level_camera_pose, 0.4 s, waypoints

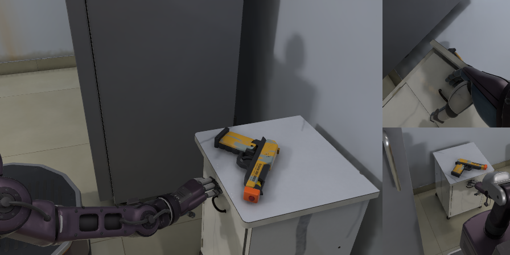R 31 638 663, 47 77 44, 57 -64 52, 71, tips 13 -3 104, 18 81 105, 3 81 105, -11 81 103, -23 81 89. Camera 708, 0 55 84, 100 -1 0
R508660416547577544557436552071t500500500i500500500m500500500r500500500l500500500

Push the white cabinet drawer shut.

R509660416547577544556436552071i500501500r499505499l501500499
